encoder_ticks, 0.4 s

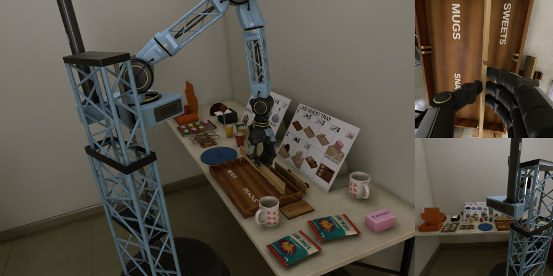R joints 38 54 -4 123 28 9 -43, 411 -310 112, -6 7 -100, 90 -42 -9, 0, tips 0 -12 175, 30 10 177, 0 10 178, -30 10 177. Torso joints 687. Base. Camera -603 -1088 822, 62 68 -40, 70 -71 -12
2477,2664,1997,3451,2367,2152,1554,0,0,-12,175,30,10,177,0,10,178,-30,10,177,687,0,0,2048

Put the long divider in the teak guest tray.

2476,2695,2004,3431,2374,2147,1566,0,0,15,159,30,-3,171,0,-4,172,-30,-5,171,687,0,0,2048
